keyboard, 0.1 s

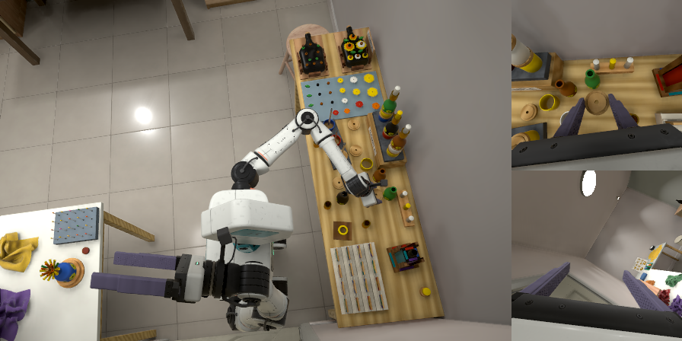R -330 671 62, -97 -24 8, -20 91 36, 128. L 346 1581 436, 45 89 10, 22 0 -98, 57. Base. Camera 1694, -10 94 33, 99 10 0

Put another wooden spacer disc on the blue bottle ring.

L> a8 r14 w17 e1 x10
